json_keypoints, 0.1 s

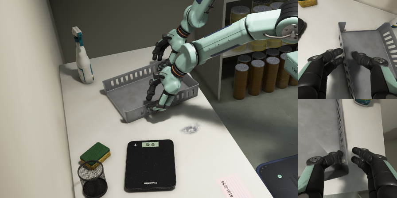R 656 -525 66, 54 -24 -81, 5 -95 31, 25, tips 0 -25 177, 15 23 178, -15 23 178. L 769 -241 66, 54 -24 -81, 4 -95 31, 25, tips 0 25 177, 15 -23 178, -15 -23 178. Camera 990 832 934, -15 -77 -61, -97 25 -7
{"right": {"points": [591.3, -496.5, 163.4, 655.0, -503.4, 59.4, 657.2, -546.3, 73.4], "thumb": [0.0, -24.7, 176.7], "index": [15.2, 23.0, 178.0], "middle": [-15.2, 23.0, 178.0]}, "left": {"points": [705.0, -212.3, 163.0, 770.3, -262.6, 72.9, 768.3, -219.5, 58.8], "thumb": [0.0, 24.7, 176.7], "index": [15.2, -23.2, 178.1], "middle": [-15.2, -23.2, 178.1]}}

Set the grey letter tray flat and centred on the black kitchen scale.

{"right": {"points": [597.5, -495.1, 147.0, 661.5, -506.5, 44.5, 663.2, -540.8, 55.8], "thumb": [0.0, -19.7, 176.7], "index": [15.2, 18.0, 178.0], "middle": [-15.2, 18.0, 178.0]}, "left": {"points": [711.1, -210.0, 146.5, 776.5, -256.2, 55.3, 774.9, -221.6, 43.9], "thumb": [0.0, 19.7, 176.7], "index": [15.2, -18.2, 178.1], "middle": [-15.2, -18.2, 178.1]}}
